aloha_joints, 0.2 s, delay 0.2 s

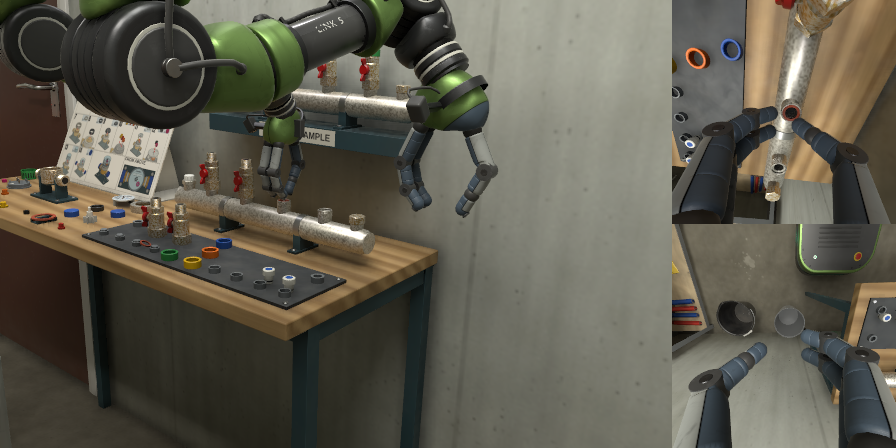R joints 9 -12 120 -39 -95 -111, 379 -335 195, 0 0 -100, -8 100 0, 37, tips 0 -28 146, 12 27 147, -12 27 147. L joints -17 8 83 -18 -55 -152, 570 98 107, 1 0 -100, 100 9 1, 16, tips 0 17 145, 12 -15 146, -12 -16 147. Torso joints 790. Base. Camera -298 -688 375, 77 58 -28, 61 -79 3
[-0.301, 0.148, 1.448, -0.312, -0.953, -2.650, 0.12, 0.000, 0.017, 0.145, 0.012, -0.015, 0.146, -0.012, -0.016, 0.147, 0.149, -0.215, 2.095, -0.677, -1.666, -1.946, 0.29, 0.000, -0.028, 0.146, 0.012, 0.027, 0.147, -0.012, 0.027, 0.147, 0.790, 0.000, 0.000, 0.000]

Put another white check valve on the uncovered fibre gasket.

[-0.508, 0.014, 1.570, -0.445, -1.020, -2.414, 0.13, 0.000, 0.018, 0.145, 0.012, -0.016, 0.146, -0.012, -0.017, 0.147, 0.149, -0.214, 2.094, -0.677, -1.666, -1.945, 0.29, 0.000, -0.028, 0.146, 0.012, 0.026, 0.147, -0.012, 0.026, 0.147, 0.790, 0.000, 0.000, 0.000]
